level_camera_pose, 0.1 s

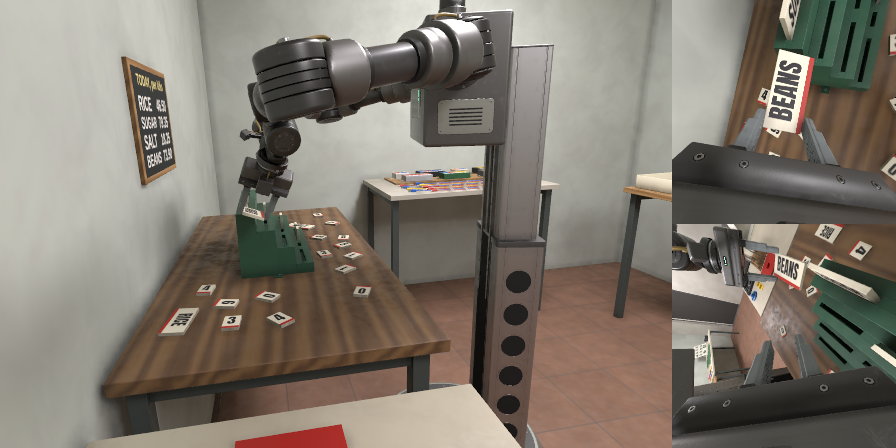R -170 144 1175, 24 56 -79, -69 67 27, 30. L -198 207 941, -40 85 35, 91 37 17, 51. Base. Camera 419, -1 25 97, 100 4 0
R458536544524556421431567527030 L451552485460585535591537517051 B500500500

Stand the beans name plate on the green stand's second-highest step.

L451547495463581545586548485043
